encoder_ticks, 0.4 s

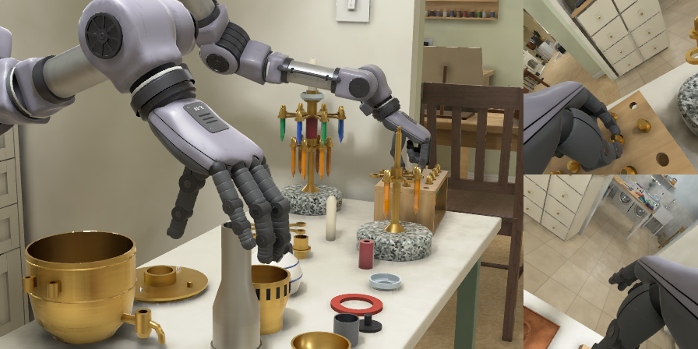R joints 25 25 86 26 -74 -2, 600 -440 270, 0 0 -100, 100 0 0, 96, tips 15 -12 123, 26 105 124, 5 106 125, -16 106 122, -40 102 103. L joints 3 40 75 39 -44 2, 470 583 120, 0 0 -100, -98 -20 0, 1, tips 14 -34 123, 21 -56 125, 5 -43 72, -11 -40 64, -27 -38 57. Torso joints 706. Base. Camera 989 -1107 506, -45 86 -22, 88 47 1
2335,2335,3024,2340,1201,2027,96,15,-12,123,26,105,124,5,106,125,-16,106,122,-40,102,103,2078,2503,2896,2495,1549,2073,1,14,-34,123,21,-56,125,5,-43,72,-11,-40,64,-27,-38,57,706,0,0,2048

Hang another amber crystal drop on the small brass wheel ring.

2336,2336,3024,2340,1201,2026,96,15,-12,123,26,105,124,5,106,125,-16,106,122,-40,102,103,2024,2602,3040,2519,1483,2188,0,17,-47,119,20,-44,120,5,-43,68,-11,-40,60,-27,-38,55,706,0,0,2048
